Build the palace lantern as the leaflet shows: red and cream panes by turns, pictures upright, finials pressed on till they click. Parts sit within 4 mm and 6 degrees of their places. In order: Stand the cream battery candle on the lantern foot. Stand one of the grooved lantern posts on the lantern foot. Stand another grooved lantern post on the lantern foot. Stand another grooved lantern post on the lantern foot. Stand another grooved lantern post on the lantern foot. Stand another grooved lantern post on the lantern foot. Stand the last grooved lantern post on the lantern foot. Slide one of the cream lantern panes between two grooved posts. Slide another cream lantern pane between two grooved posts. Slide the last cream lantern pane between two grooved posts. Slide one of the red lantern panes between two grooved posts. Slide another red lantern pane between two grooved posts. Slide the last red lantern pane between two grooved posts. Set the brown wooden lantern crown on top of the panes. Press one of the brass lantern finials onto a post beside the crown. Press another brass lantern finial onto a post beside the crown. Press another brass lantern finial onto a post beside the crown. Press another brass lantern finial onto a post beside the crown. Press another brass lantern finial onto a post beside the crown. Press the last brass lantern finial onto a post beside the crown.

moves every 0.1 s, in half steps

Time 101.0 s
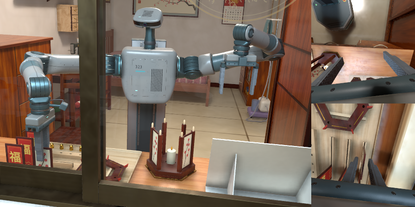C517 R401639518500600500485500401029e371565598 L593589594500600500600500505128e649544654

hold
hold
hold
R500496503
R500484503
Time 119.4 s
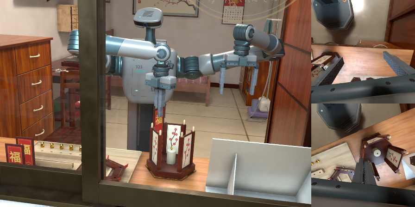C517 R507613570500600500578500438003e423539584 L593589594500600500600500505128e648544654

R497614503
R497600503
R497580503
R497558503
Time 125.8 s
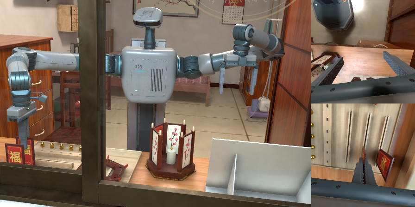C517 R376639539500600500486500401003e349563620 L593589594500600500600500505128e649543654

R502452501
R502420501e507466501
R515400504
R535392508
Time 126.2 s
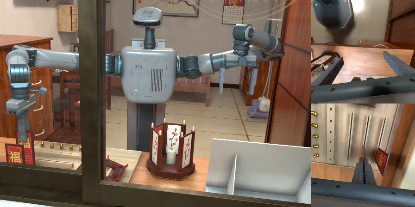C517 R376629539500600500486500401003e349560620 L593589594500600500600500505128e649544654

R571404515500506500500
R608420520500514500500
R640434525500524500500e540456468
R659442528500530500500e549452460
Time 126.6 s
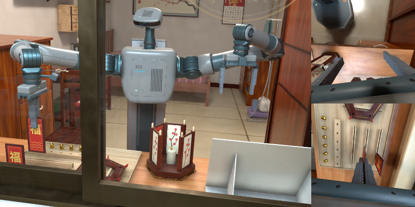C517 R390616541500600500480500402003e352553618 L593589594500600500600500505128e648544654

R666446531501532498500e558448455
R669446531501532498500
R671448532501534498500
R671446532501534498500
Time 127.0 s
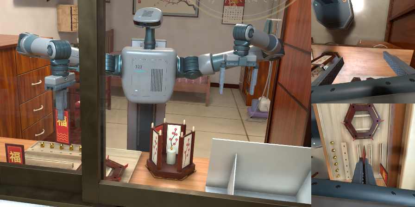C517 R415608545500600500464500407003e361545611 L593589594500600500600500505128e648544654

R671448532500534500500e589448446
R671446532498534499500e597442448
R671446532498534499500e606440450
R669446531500534497500e614440454
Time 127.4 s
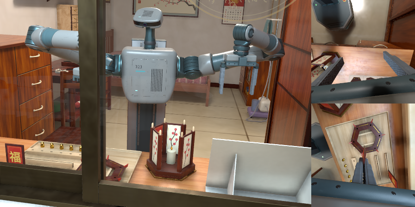C517 R441600550499600500448499415003e375536604 L593589594500600500600500505128e648543654

R669448531501532498500e621442457
R669448531501532498500
R669448531500532500500
R669448531498534499500
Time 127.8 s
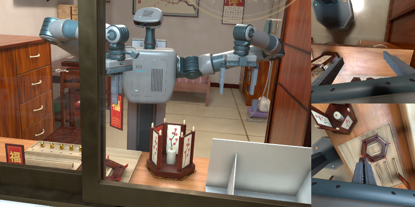C517 R467593554499600500434500425003e394527597 L593589594500600500600500505128e648543654

R659450530498532499500
R642456529500528497500e624460488
R629466526500526497500
R623478524500524497500
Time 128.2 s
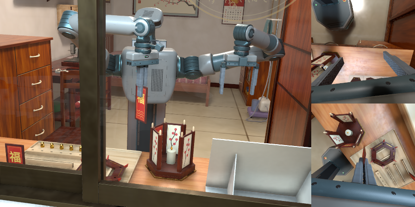C517 R491586558500600500423500437003e414520595 L593589594500600500600500505128e648544654

R633488524498526499500
R647496526498528499500
R662498530500532500500
R669498531500534500500
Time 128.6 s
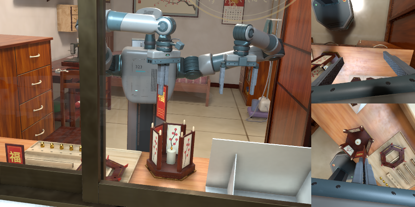C517 R512584562500600500414500449003e434518594 L593589594500600500600500505128e648543654

R658504529498530499500
R636514527498524499500e635512516
R600526520498516499500
R562536513
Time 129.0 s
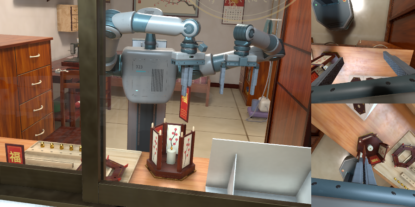C517 R535586565499600500408499462003e455519597 L593589594500600500600500505128e648543654

R532538508
R512532505
R503524503
R500516503
